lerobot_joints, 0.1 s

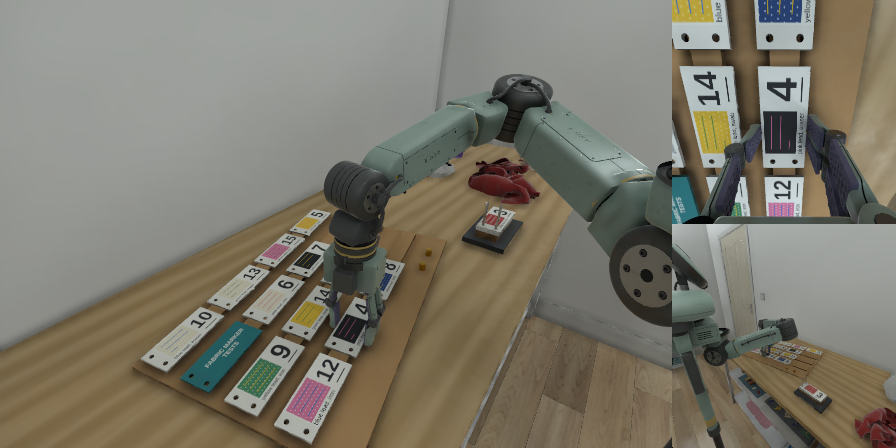R joints 41 107 -92 126 -77 78 156, 582 150 32, 0 0 -100, -95 -30 0, 55. Torso joints 619. Base. Camera 296 501 479, 59 -64 -49, -73 -68 0
{"j1.pos": 40.9, "j2.pos": 107.2, "j3.pos": -91.9, "j4.pos": 126.2, "j5.pos": -76.9, "j6.pos": 78.3, "j7.pos": 156.4, "grip.pos": 46, "t1.pos": 618.5, "forward.pos": 0.0, "left.pos": 0.0, "turn_left.pos": 0.0}

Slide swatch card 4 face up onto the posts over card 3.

{"j1.pos": 41.3, "j2.pos": 107.7, "j3.pos": -91.0, "j4.pos": 126.2, "j5.pos": -76.1, "j6.pos": 78.7, "j7.pos": 156.1, "grip.pos": 39, "t1.pos": 618.7, "forward.pos": 0.0, "left.pos": 0.0, "turn_left.pos": 0.0}
